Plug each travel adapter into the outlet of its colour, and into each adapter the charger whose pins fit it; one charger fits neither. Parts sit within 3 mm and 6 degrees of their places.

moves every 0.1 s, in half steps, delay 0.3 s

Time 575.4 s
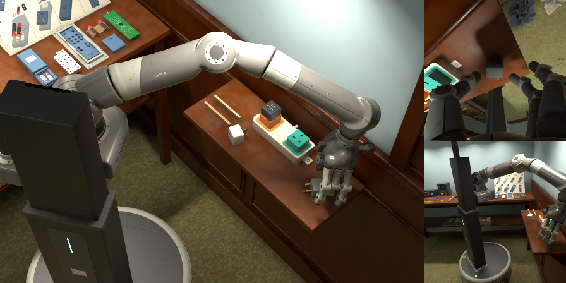C553 R584894516480598496509498400060t500457675i530581679m500541678r470578679e507804550

R500508500i500508498r500507499
R500518498500498500500i500507498r500507499
R500528498r500507498
R500536500i500503499r500506498
R500536500
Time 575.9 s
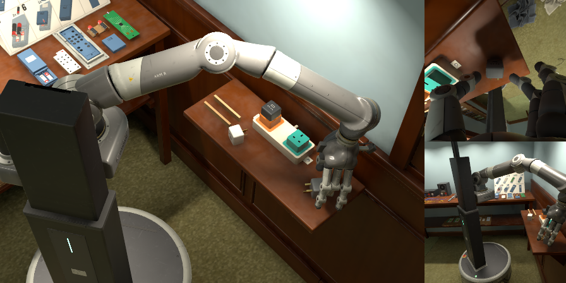C553 R584895516480598496509498400060t500458675i530593677m500541678r470590677e508805550

R500532500
R500522500
R500514500
hold
hold
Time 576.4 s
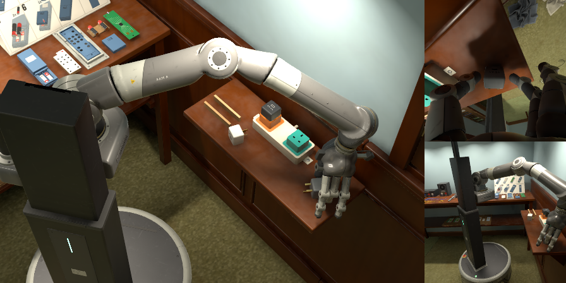C553 R585904516480598496510498401061t500457676i530597675m500541678r470597675e509810550

hold
R500500502
hold
hold
hold
Rt500507501i500528481m500491500r500528481
